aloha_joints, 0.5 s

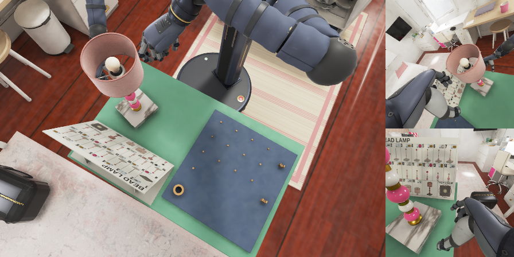R joints 74 34 -117 80 63 -3 68, 578 -69 86, -13 56 -82, 97 23 0, 59, tips 15 -4 125, 15 98 125, 6 43 75, -10 41 66, -22 39 59. L joints 133 59 -102 131 91 -75 60, 424 172 483, 0 0 -100, -97 25 0, 60, tips 15 -9 124, 23 -84 126, 6 -84 125, -10 -41 66, -22 -39 59. Torso joints 743. Base. Camera 602 554 1081, -18 -24 -95, -80 60 0
[2.323, 1.027, -1.787, 2.283, 1.595, -1.305, 1.040, 0.63, 0.015, -0.009, 0.124, 0.023, -0.084, 0.126, 0.006, -0.084, 0.125, -0.010, -0.041, 0.066, -0.022, -0.039, 0.059, 1.285, 0.592, -2.043, 1.388, 1.092, -0.060, 1.195, 0.62, 0.015, -0.004, 0.125, 0.015, 0.098, 0.125, 0.006, 0.043, 0.075, -0.010, 0.041, 0.066, -0.022, 0.039, 0.059, 0.743, 0.000, 0.000, 0.000]

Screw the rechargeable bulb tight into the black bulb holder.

done
